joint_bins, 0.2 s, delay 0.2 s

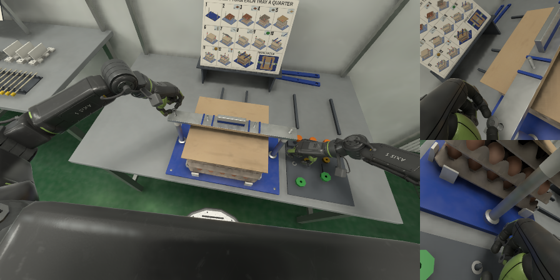R joints 55 65 -95 80 -50 35 95, 415 -338 748, 0 1 -100, 41 91 0, 16, tips 17 25 106, 17 69 108, 7 44 74, -10 40 66, -21 39 60. L joints 49 55 -53 115 -118 65 -162, 469 178 952, -2 -3 -100, -82 57 0, 6, tips 18 -31 107, 18 -60 108, 7 -45 63, -10 -43 56, -22 -42 51. Torso joints 460. Base. Camera 90 6 1412, 50 5 -86, 10 -99 0

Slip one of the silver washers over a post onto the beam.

128 128 128 128 128 128 128 43 128 128 128 128 128 128 128 128 128 128 128 128 128 128 128 129 127 128 126 128 129 127 0 128 128 128 128 128 128 128 128 128 128 128 128 128 128 128 128 128 128 128
